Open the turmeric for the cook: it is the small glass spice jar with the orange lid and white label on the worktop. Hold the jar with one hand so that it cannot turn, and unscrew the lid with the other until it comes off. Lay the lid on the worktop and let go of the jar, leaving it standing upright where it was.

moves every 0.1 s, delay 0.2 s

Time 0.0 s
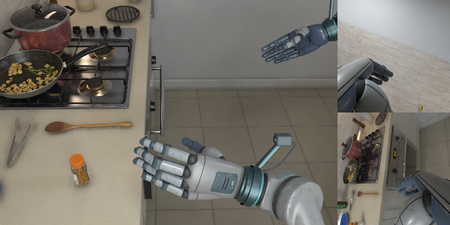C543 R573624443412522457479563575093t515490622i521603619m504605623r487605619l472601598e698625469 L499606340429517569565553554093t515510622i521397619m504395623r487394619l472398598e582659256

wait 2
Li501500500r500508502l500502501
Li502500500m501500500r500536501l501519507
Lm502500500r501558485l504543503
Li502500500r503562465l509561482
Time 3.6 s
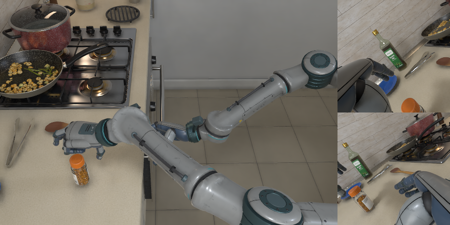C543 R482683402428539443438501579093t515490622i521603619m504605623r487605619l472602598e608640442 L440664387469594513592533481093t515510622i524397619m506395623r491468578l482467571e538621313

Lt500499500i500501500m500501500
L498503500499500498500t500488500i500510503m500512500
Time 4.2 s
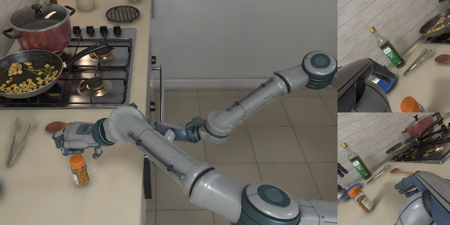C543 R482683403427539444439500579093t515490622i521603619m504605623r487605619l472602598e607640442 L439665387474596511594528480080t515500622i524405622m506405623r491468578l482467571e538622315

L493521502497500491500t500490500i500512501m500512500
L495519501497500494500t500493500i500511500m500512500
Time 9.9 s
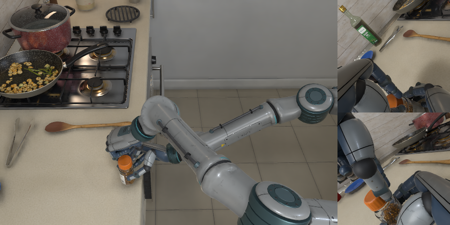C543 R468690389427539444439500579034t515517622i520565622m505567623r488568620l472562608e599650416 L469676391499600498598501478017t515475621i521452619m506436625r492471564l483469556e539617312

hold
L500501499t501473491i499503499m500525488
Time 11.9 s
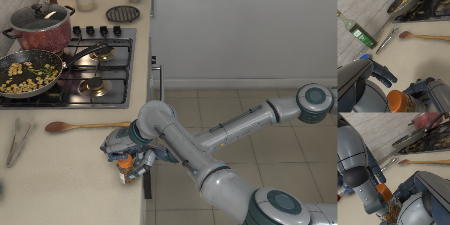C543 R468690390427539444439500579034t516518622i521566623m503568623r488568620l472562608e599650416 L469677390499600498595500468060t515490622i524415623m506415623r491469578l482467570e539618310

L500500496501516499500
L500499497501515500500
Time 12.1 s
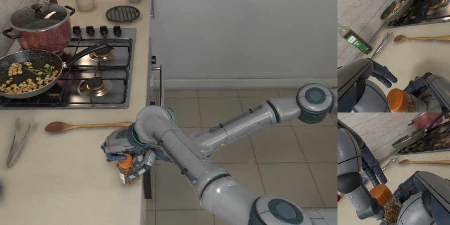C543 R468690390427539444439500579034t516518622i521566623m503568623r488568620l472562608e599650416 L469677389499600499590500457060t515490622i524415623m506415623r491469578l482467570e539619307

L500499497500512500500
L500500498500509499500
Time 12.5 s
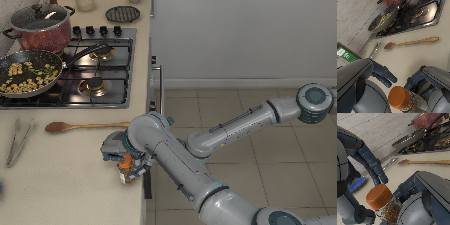C543 R468690390427539444439500579034t516518622i521566623m503568623r488568620l472562608e599650416 L469677388500600500579500439060t515490622i524415623m506415623r491469578l482467570e539622303

Rt500533488m501487495 L500499500
hold
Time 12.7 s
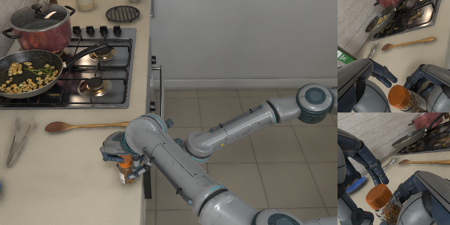C543 R468690390427539444439500579034t516518622i521566623m503568623r488568620l472562608e599650416 L469677387500600500578500437060t515490622i524415623m506415623r491469578l482467570e539623303

Lt500498500i500506500m500504500
L500500502500499500500t500489500i500515500m500512500
L500501505500497500500i500515500m500512500
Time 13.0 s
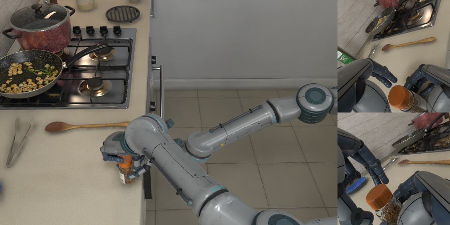C543 R468690390427539444439500579034t515518622i521566623m504568623r488568620l472562608e599650416 L469677387500600500577500437060t515490622i524415623m506415623r491469578l482467570e539623303

Lt500491500i500513500m500512500
Lt500495500i500511500m500512500
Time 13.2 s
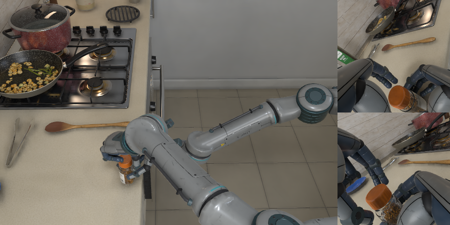C543 R468690390427539444439500579034t515518622i521566623m504568623r488568620l472562608e599650416 L469677388500600501578500437053t515487622i524420623m506419623r491469578l482467570e539623303

R500500500 L500500500t500508500i500509500m500512500
Rt499532489 Lt501497499i499502499m500502499r500500498
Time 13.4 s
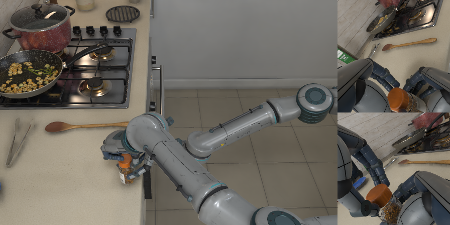C543 R468690390427539444439500579034t515518622i521566623m504568623r488568620l472562608e599650416 L469677389500600500579500439038t515481622i524430623m506427623r491469578l482467570e539622304

Lt502481495i498506498m499505497r500501496l501501497
Lt503469490i498512495m499511493
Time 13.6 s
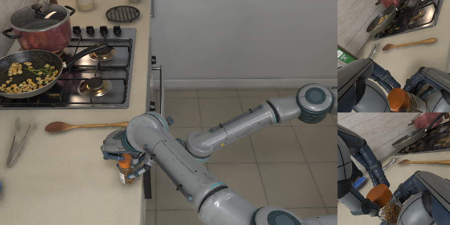C543 R468690390427539444439500579034t515518622i521566623m504568623r488568620l472562608e599650417 L469677389500600500579501439034t515482622i524433623m506433624r491469578l482467570e539622304

Lt502478494i498512496m499511495r500501496l502501496
Lt502475493i498519495m500517494r500501496l502500496
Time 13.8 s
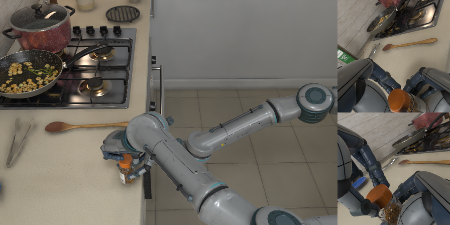C543 R468690390427539444439500579034t515518622i521566623m504568623r488569620l472562608e599650417 L469677389500600501579501439034t515482622i524433623m506433623r491469577l482468569e539622304

Lt501480495i498516497m500514496r500501496l502500496
Li498515497r500501496l501501496
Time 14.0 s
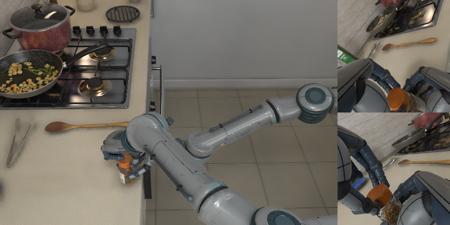C543 R468690390427539444439500579034t515518622i521566623m504568623r488569620l472562608e599650416 L469677389500600500579500439031t516479621i524433622m506433622r492469575l482468567e539622304

L500500500500499500500t501478494r500501496l501501496
L500500500500492500500t501474493i498515496m499514495r500501496l500501496
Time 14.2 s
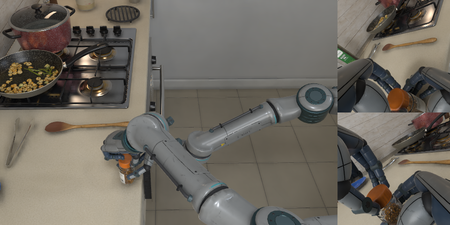C543 R468690390427539444439500579034t515518622i521566623m504568623r488569620l472562608e599650417 L469677389500600500579500439031t515480622i524435623m506434622r492470573l483468564e539622304

L500500499500483500500t501478494i498513496m500512495r500501496
L500500499500477500500r500501496l500500498
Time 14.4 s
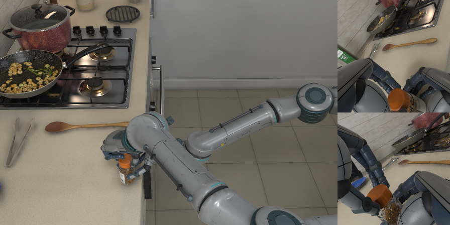C543 R468690390427539444439500579034t515518622i521566623m504568623r488569620l472562608e599650417 L469677389500600501579501439031t515481622i524435623m506434623r492471571l484469561e539622304

L499500500500474500500t505476493i497513496m500513494r500500496l500499498
L499500499500471500500t508473492i497515496m499516494r500500496
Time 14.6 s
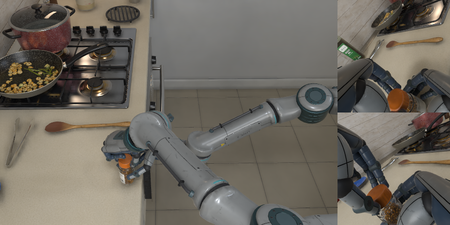C543 R468690390427539444439500579034t514518622i521566623m504568623r488569620l472562608e599650417 L469677389500600501586500449031t513480622i524435623m506434623r492471569l483470559e539621305

L499500498499468500500t511470491i497515496m498518493
Rt503532490m500486495 L500500498499462500500t514469489i497516495m498519492r500500497
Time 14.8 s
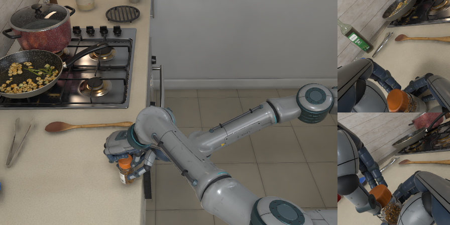C543 R468690390427539443439500579034t514518622i521566623m504568623r488569620l472562608e599650416 L469677389500600501594500467031t509480621i524436622m507433623r492472567l483469558e539619307

L500500498500457500500t517468489
L500500499500455500500t518468489
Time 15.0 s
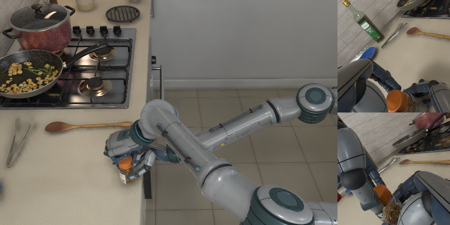C543 R468690389428539443438500579034t512518622i521566623m504568623r488570620l472563608e599650416 L469677388500600501599500489030t506480621i524437622m507433623r492472565l483469557e540616312

Rt504533489 L500500499500454499500t514469490m500517493
L500501499499454500500t505469490m500514494
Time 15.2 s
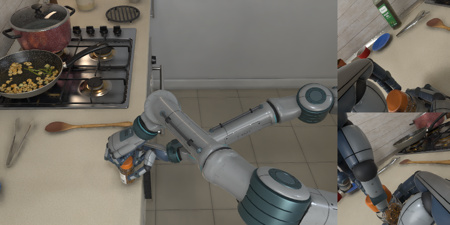C543 R468690390428539443438500579034t513518622i521565623m504568623r488570620l472563608e599650417 L469677388500600501598500521030t509480621i524437623m506434623r492472564l483469556e540614320

L501500499499454500500t501468489i497519495
L502500499499461500500i497519494
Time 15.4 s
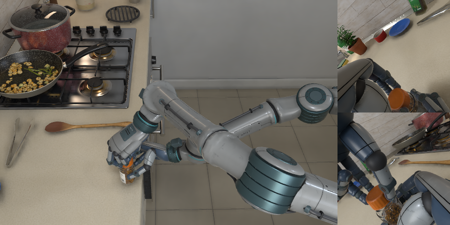C543 R468690390427539444439500579034t514518622i521565623m503567623r488569620l472562608e599650416 L469677387500600501585499552030t520481622i524435623m505436622r492472564l483469556e541614330

L501501499499470500500t500468489
L501501499499478500500t499473491i498516495m501511495
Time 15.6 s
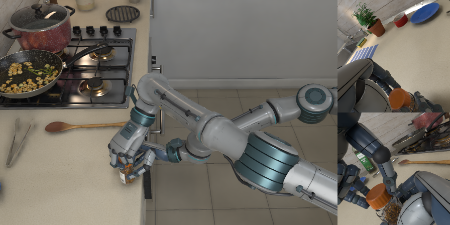C543 R468690390427539444439500579034t515518622i521565623m503567623r488568620l472562608e599650416 L469677387500600501562499578030t520481622i524435623m505436622r492472564l483469556e543617342

L502501500499488500500t499476493i499514496m501509496
Lt500473491i498516495m501511495
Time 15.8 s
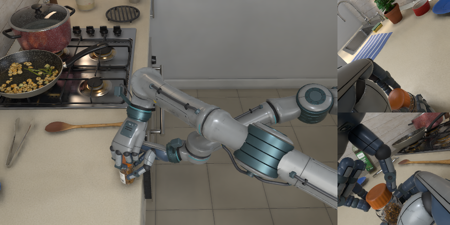C543 R468690390427539444439500579034t515518622i521565623m503567623r488568620l472562608e599650416 L469677387500600501542499591030t519481622i523435623m505436622r492472564l483469556e545622351

Lt501470490i498517495m500513494
Lt501468489i497518495m499515494
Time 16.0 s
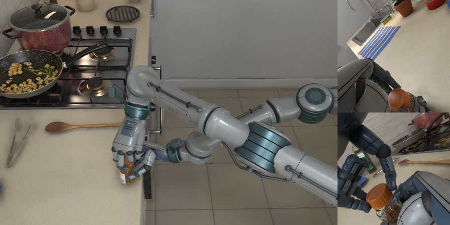C543 R468690390427539444439500579034t515518622i521565623m503567623r488568620l472562608e599650417 L470677387500600501532499595031t517481622i524435623m506435623r492472564l483469556e547627357

Lt500478494i498512497m499510496
L499500500500501500500t500495499i499503499m500502499r500500499
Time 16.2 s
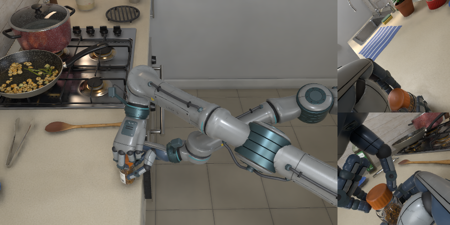C543 R468690390427539444439500579034t515518622i521565623m503567623r488568620l472562608e599650417 L470677387500600500532500595031t517481622i524435623m506435623r492472564l483469556e547628357

L499501500500504500500t500502500i500498500m501498500r500500501
L498501499500514500500t500504500i500496500m501496500r499500500
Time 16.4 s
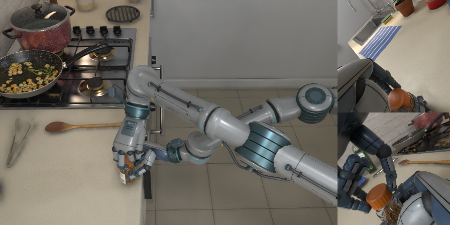C543 R468690390427539444439500579034t515518622i521565623m503567623r488568620l472562608e599650417 L470677387500600500532500595031t517481622i524435623m505435623r492472564l483469556e547628357

L498500499499524500500t500506500i500491500m500491500r500500501l500500502
L498499500500535500500t498514500i500481500m500481500r500499505l500500506
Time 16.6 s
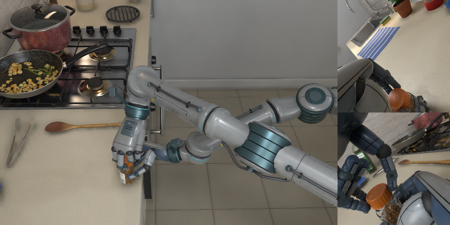C543 R468690390427539444439500579034t515518622i521565623m503567623r488568620l472562608e599650416 L469677387500600500537500593034t517483622i524433623m506434623r492472565l483469556e546626356

L499499502501543500500t497513499i500484500r500499506l500500509
L500499503501547500500t498503500m500489500l500501508
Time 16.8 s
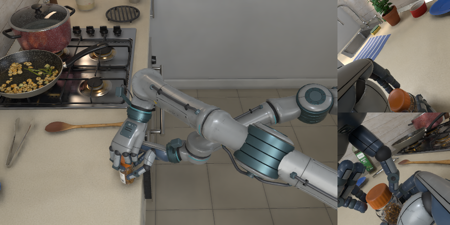C543 R468690390427539444439500579033t515518622i521565623m503567623r488568620l472562608e599650416 L469677387500600499556501583043t517487622i524428623m506429623r492472565l483469557e544620349

L500499503501548500500t499496500m500497500r500499503l500499507
L500499502500548500500r500499503
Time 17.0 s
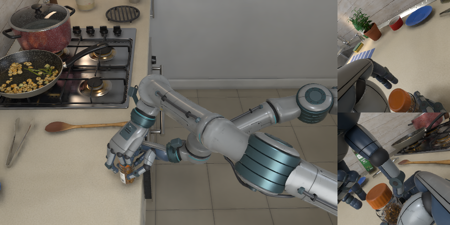C543 R468690390427539444439500579033t515518622i521565623m503567623r488568620l472562608e599650417 L469677387500600500580500560065t515496621i524416623m506416623r492471570l483469563e542615337

L499499502500548500500t500496500r499499503l500498504
L500499502501548500500r499499503
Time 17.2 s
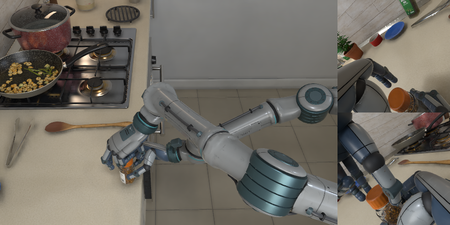C543 R468690390427539444439500579033t515518622i521565623m503567623r488568620l472562608e599650417 L469677388500600499596500529063t515492622i524415623m506415623r492470573l482469566e541613326

L500500501501546500500r499499503l500499502
L500500501501542500500l500500502
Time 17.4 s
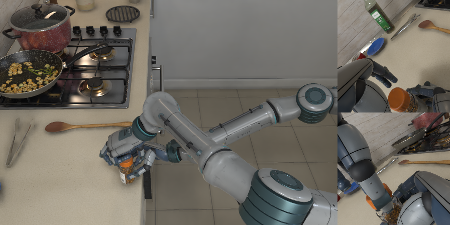C543 R468690390427539444439500579033t515518622i521565623m503567623r488568620l472562608e599650417 L469677388500600499600500493060t515490622i524415623m506415623r492469575l482468568e540614316

L499499501501534500500
L499499500501520500500
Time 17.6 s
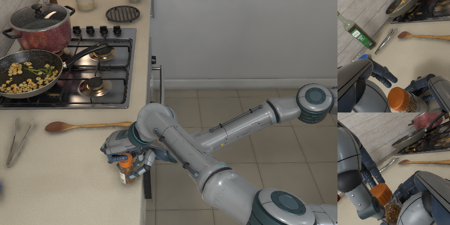C543 R468690390427539444439500579033t515518622i521565623m503567623r488568620l472562608e599650417 L469677389500600499592499461060t515490622i524415623m506415623r491469577l482468569e540617309

L499499500501507500500l501500501
L500500500
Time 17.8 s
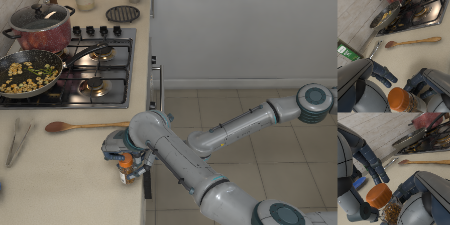C543 R468690390427539444439500579033t515518622i521565623m503567623r488568620l472562608e599650417 L469677389500600500581500441060t515490622i524415623m506415623r491469578l481468570e540619305

hold
Lt500495500i500506500m500506500
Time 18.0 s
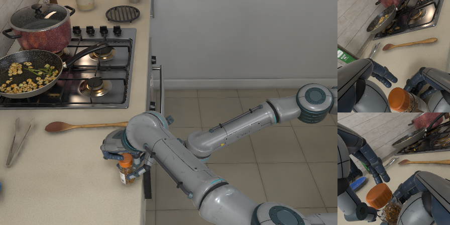C543 R468690390427539444439500579033t515518622i521565623m503567623r488568620l472562608e599650417 L469677389500600500579500439060t515490622i524415623m506415623r491468578l482468570e540620305

Lt500489500i500512500m500512500
Ri500485496m501486494r499496499 Li500512500m500512500
L500501500500499500500t500492500i500511500m500512500
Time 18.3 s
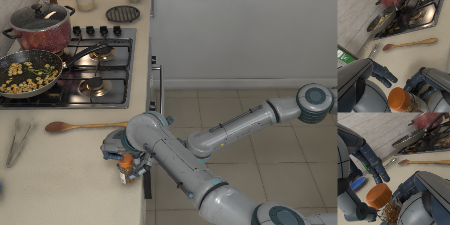C543 R468690390427539444439500579033t515518622i521565623m503567623r488568620l472562608e599650416 L469677389500600500579500439058t515489622i524416623m506416623r491468578l482468570e540620305

Lt500505500i500513500m500512500
L500500500500499500500i500509500m500507500
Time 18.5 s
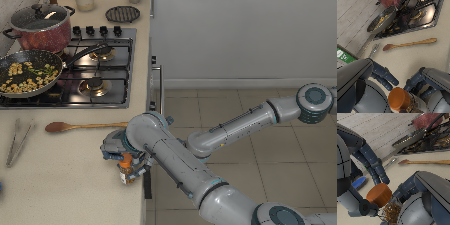C543 R468690390427539444439500579033t515518622i521565623m503567623r488568620l472562608e599650416 L469677389500600500579500439042t515482622i524425623m506425623r491468578l482468570e540620305

L500500500500497500500t501498499i499502499m500501499r500501498l501500499
L500500500500488500500t501484497i498504498m500504497r500501496l501500497
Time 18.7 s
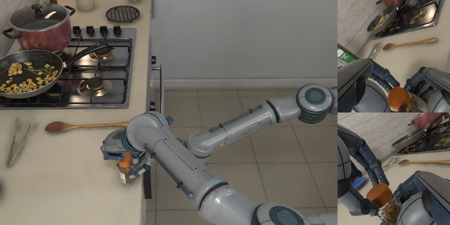C543 R468690390427539444439500579033t515518622i521565623m503567623r487567619l472562608e599650416 L469677389500600500580500440036t515481622i524430623m506431623r491468578l482468570e540620305

L500500499500477500500t502472493i498510497m500509495l502501496
L500499499500466500500t503473492i498513495m500512494r500501496l502501496e500489516
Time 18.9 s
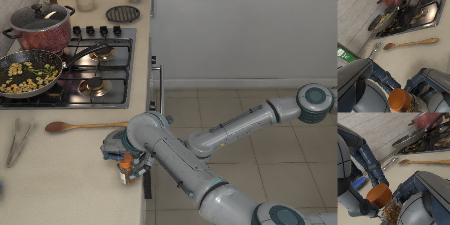C543 R468690390427539444439500579033t515517622i521565623m503567623r487568619l472562608e599650417 L469677389500600500581500441036t515485622i524433623m506433623r491469578l482468570e540620305

L500499500500458500500t504469490i498520495m499518493r500501496l502500496
L500499500500453500500r500501496l501501496
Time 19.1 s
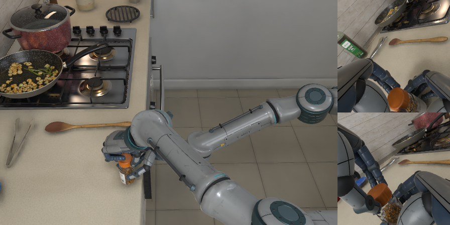C543 R468690390427539444439500579033t515518622i521565623m503567623r487567619l472562608e599650416 L469677389500600500587500451033t515481621i523433623m506433622r491469576l482468568e540618306

L500499500499452501500r500501496l501501496
L500499499499453501500t505469489i497518495r500501496l501501496
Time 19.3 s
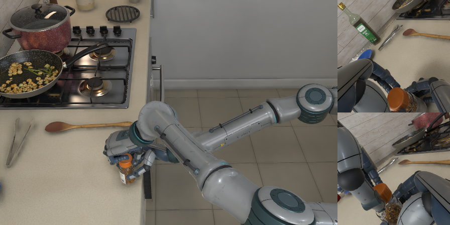C543 R468690390427539444439500579033t515518622i521565623m503567623r487568619l472562608e599650416 L469677388501600501599499485031t514479621i524433622m506433622r491470574l483469565e540616312

L500499499500452500500t505468489i497517495m500516494r500501496
L501500499500453500500t506467488r500501496l501500498
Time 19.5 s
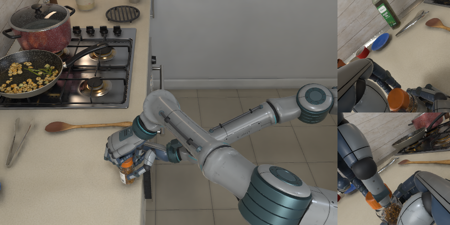C543 R468690390427539444439500579033t515517622i521565623m503567623r487568619l472562608e599650416 L469677388500600501598499521031t514480622i524435623m505435622r491470572l483470562e540613321

L501500499499454500500r500501496l500499498
L502500499499463500500
